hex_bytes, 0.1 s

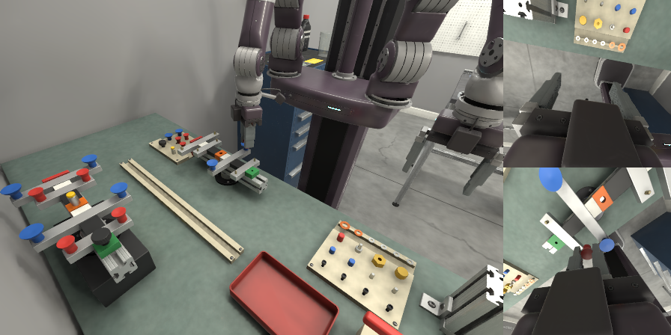R -4 359 598, -1 100 1, -33 -1 95, 21. L 380 283 354, 0 100 -1, -75 1 66, 94. Base. Camera 501, 2 61 79, 100 -3 0

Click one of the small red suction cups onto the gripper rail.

7D17AB811800800800FF5800800800800800800000800800800
